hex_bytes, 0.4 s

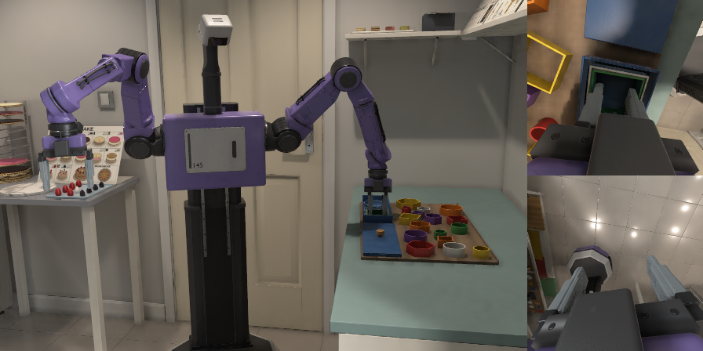R -492 280 1302, 0 100 0, -99 0 -14, 94. L 395 524 1845, -3 98 -17, -99 0 16, 37. Camera 1344, 0 20 98, 100 2 0

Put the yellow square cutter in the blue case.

8007FF80080080080000086077668980B7E873292D
